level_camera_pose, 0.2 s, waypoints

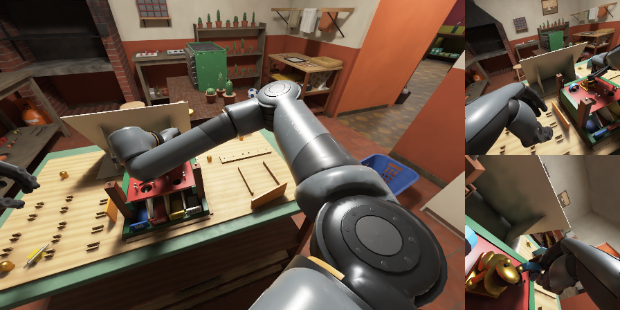R -185 389 487, 36 89 28, -2 -30 95, 0, tips 17 39 123, 25 62 125, 6 48 121, -14 43 56. L -455 307 239, 40 91 13, 31 0 -95, 30, tips 16 -24 124, 26 -70 125, 6 -70 125, -13 -40 66. Base. Head -39 40. Camera 555, 0 64 77, 100 0 0
R454597372536589528498470595000t500500500i500500500m500500500r500500500 L386577310540591513531500405030t500500500i500500500m500500500r500500500 B500500500 E500500

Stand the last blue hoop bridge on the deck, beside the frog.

R454599371536589528496471596000t504514495i499485495m500499499 Li500501500
